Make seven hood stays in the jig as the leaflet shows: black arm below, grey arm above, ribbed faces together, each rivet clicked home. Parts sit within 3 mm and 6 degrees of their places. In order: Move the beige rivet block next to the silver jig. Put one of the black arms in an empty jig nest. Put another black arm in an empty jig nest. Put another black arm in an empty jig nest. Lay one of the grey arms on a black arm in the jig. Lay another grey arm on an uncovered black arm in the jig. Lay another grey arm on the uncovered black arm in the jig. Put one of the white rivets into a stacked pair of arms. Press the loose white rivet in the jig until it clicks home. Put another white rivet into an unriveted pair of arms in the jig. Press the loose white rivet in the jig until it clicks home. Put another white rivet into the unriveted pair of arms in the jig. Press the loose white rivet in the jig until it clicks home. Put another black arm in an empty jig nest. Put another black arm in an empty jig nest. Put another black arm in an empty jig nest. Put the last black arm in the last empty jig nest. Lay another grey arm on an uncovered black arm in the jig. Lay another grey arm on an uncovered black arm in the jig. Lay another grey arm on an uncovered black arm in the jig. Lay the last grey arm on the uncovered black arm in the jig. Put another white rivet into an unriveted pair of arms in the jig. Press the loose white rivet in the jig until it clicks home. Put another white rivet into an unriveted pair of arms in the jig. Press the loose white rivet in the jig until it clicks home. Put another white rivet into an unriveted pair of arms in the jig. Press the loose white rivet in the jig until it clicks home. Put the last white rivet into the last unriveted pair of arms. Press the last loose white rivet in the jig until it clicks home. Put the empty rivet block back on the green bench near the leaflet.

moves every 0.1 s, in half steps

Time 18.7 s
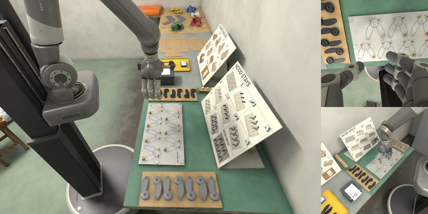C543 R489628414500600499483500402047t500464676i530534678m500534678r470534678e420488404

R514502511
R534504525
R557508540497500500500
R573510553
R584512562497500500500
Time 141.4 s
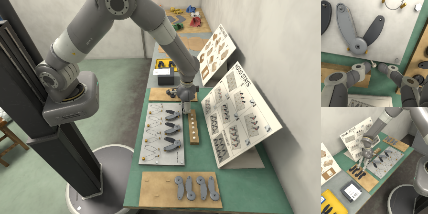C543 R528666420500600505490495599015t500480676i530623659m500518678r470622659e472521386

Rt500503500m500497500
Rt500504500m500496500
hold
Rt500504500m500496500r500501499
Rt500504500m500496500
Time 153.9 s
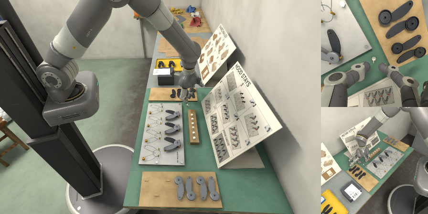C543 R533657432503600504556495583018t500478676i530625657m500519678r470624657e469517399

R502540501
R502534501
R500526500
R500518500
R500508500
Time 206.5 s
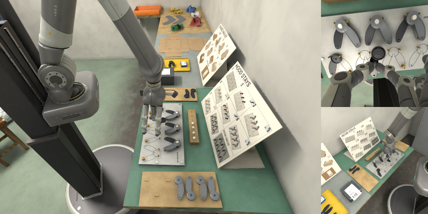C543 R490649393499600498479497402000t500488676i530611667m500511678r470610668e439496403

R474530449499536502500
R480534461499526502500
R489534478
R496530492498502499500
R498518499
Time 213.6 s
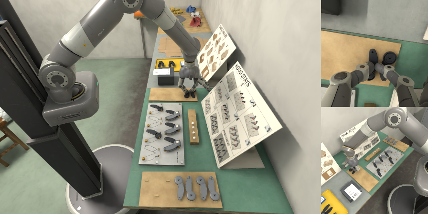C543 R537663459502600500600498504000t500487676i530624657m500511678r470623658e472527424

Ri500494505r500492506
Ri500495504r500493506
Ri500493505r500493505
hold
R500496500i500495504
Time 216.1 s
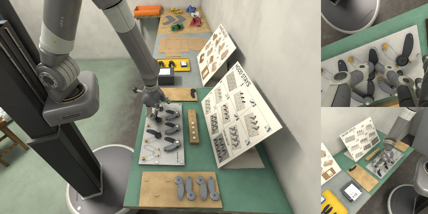C543 R486659406501600503546497589000t500487676i530611668m500511678r470610668e448500388

R500500500
hold
hold
R502502501
R503506502
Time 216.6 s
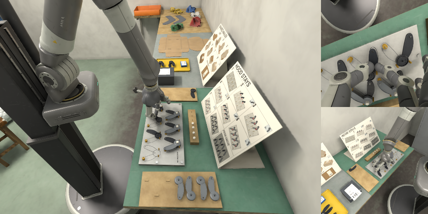C543 R487659406502600503546497589000t500487676i530611668m500511678r470610668e448500388

R502508501
R500508500
R500510500
R500510500
R500506500
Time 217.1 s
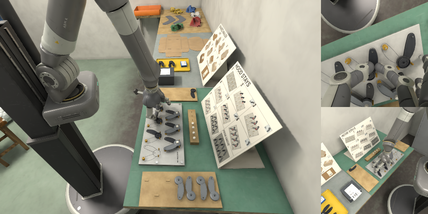C543 R487662406501600503546497589000t500487676i530611668m500511678r470610668e451501389

R500504500
hold
hold
hold
Rt500502499i500501499m500497498r500502499
Rt500500499i500506495m500500499r500507495
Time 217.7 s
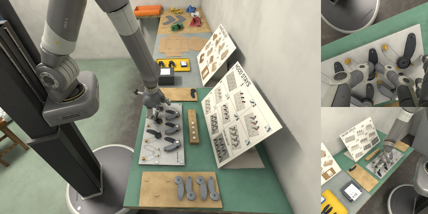C543 R487662406501600503546497589000t500487676i530611668m500511678r470611667e451502389

Rt500497500i500512491m500503500r500511492
Rt500496500i500512491m500504500r500512491
Ri500508493
hold
R500490500500498500500r500501499
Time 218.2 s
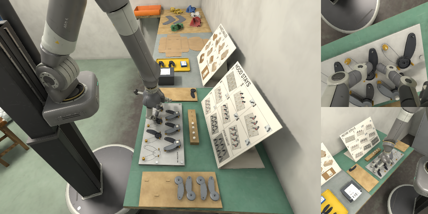C543 R487662406501600503546497589008t500483676i530624657m500515678r470625657e451502389

R503470502
R511454512500490500500
R525452523500478500500
R541458535500464500500r500502498
R555464544500448500500
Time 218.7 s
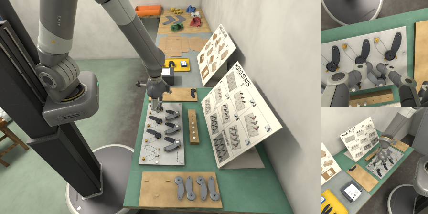C543 R494650412501600503525497597008t500483676i530624657m500515678r470623659e445498387

R565470554500436500500
R571476562499428502500
R574482564499422502500e553534488
R576486565500420500500
R576490562501420498500
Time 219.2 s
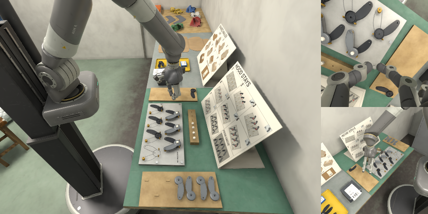C543 R514645429498600502454497589008t500483676i530624657m500515678r470623659e456506385

R574494564501420498500
R576498565500420500500
R576502565500420497500
R573508563500424497500
R566512558500430497500
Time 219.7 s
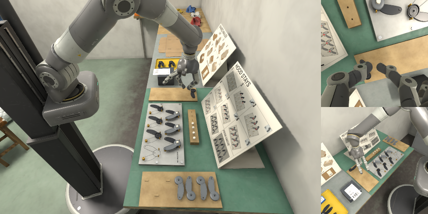C543 R534645447497600500406497533008t500483676i530624657m500515678r470623659e473521389

R557516548501442498500
R544518538501456498500
R532522528500470497500
R521526519500484497500
R511520509501494498500
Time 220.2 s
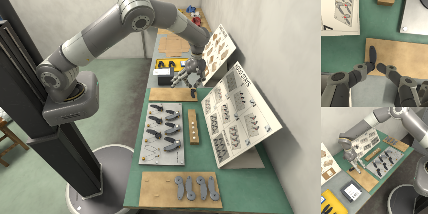C543 R543651456497600499400497501008t500483676i530624657m500515678r470623659e482534396

R504508501501498498500
hold
hold
hold
R499522502500496500500
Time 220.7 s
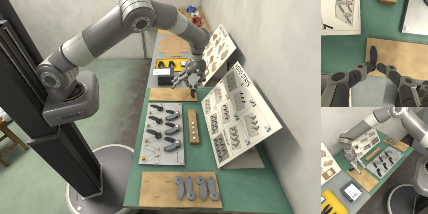C543 R544652456498600500400498500008t500483676i530624657m500515678r470623659e482535396

R498544503500490500500
R499546502
R500536500
R498524499
R500518500
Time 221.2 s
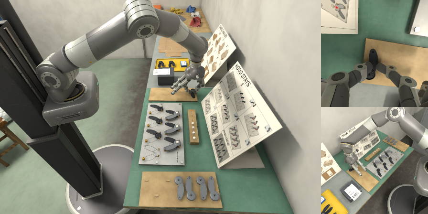C543 R543662456498600500400498496008t500483676i530624657m500515678r470623659e485540398

R500508500
R500502500
hold
Rt500504500m500496500r500502498
Rt500505500
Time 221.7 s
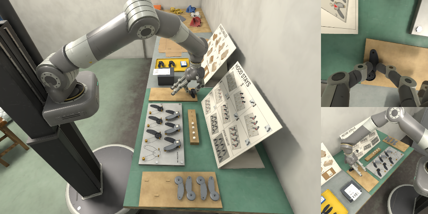C543 R544663456498600500400498496005t500485676i530624657m500513678r470622659e485541398

Rt500505500m500496500
Rt500505500m500495500
Rt500504500
Rt500502499i500500501m500497499r500502498
Rt500503498i500498503m500496497r500499500
Ri500494505r500498502
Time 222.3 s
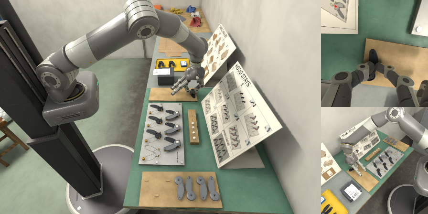C543 R544663456498600500400498496000t500488676i530625657m500511679r470620661e485541398

Ri500493506r500498502
Ri500493505r500499500
Ri500493506r500499500
R500496500i500494505r500499501
R498480499r500494504
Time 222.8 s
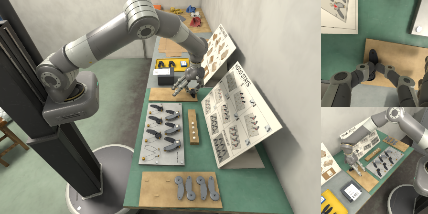C543 R544663456498600500400498496000t500488676i530615666m500512678r470617663e485541398

R495464493i500502499r500494504
R486454476500510500500r500498501
R474454459500520500500r500499501
R465458441500532500500
R456466430500542503500e459444449
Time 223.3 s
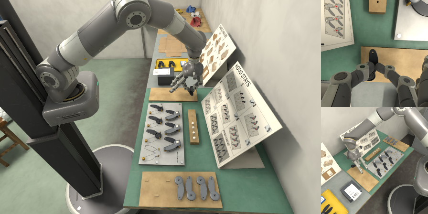C543 R538652447499600500401499511000t500488676i530614666m500512678r470612667e478528391

R449472419500550503500e453444447
R444478412500556503500e446442452
R442482408499558502500e442444457
R441486407499558502500e440448463
R441490407500560503500e441452468
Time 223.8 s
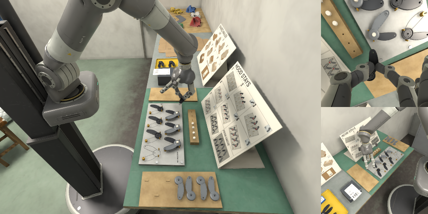C543 R523646423499600501420498560000t500488676i530614666m500512678r470611668e463513378

R442492406500562503500
R444496407502560501500
R442498408502560501500
R441500407500560503500
R442504406499560502500
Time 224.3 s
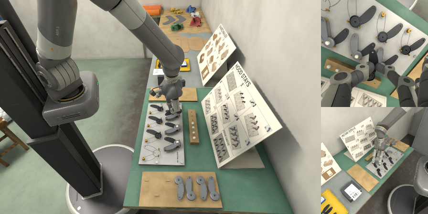C543 R507645397500600503468497595000t500488676i530614666m500512678r470611668e446501372

R442508406499560502500
R441510407500560503500
R444514410499556502500
R446518414499554502500
R451522423500548500500
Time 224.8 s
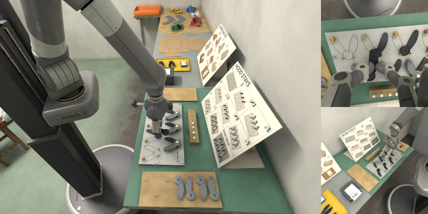C543 R492648372501600503524497597000t500488676i530614666m500512678r470611668e436497368

R458524434500538500500
R467530448499526502500
R477534464499516502500
R489534481500508500500
R496528492498502499500
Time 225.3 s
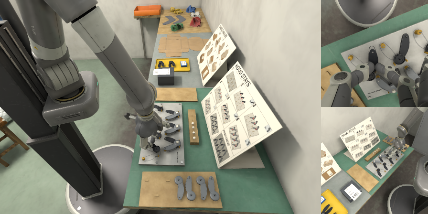C543 R484657359501600504546496589000t500488676i530614666m500512678r470611668e437500362

R498516499
hold
R500500500
hold
hold
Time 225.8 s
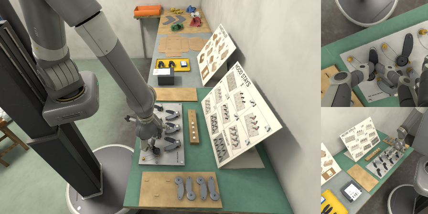C543 R484659359502600503546497589000t500488676i530614666m500512678r470611668e439501361

R499502502
R499506502
R500508500
R500510500
R500510500
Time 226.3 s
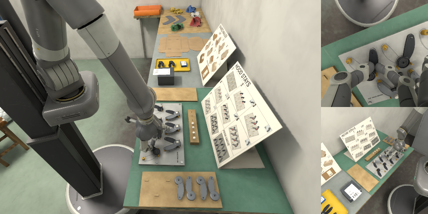C543 R484661359501600503546497589000t500488676i530614666m500512678r470611668e441502361

R500508500
R500506500
R500504500
R500502500
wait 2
Rt500502499i500503497m500496499r500502498
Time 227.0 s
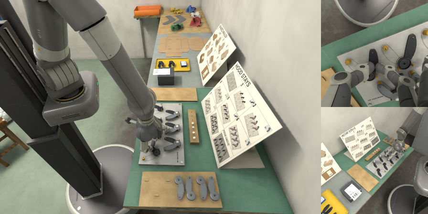C543 R484662359501600503546497589000t500488676i530614666m500512678r470611668e442503361

Rt500499499i500505496m500499499r500507495
Rt500496500m500502500r500512491
Rt500496500i500506495m500503500r500512491
Ri500505496
Rt500498500i500505496
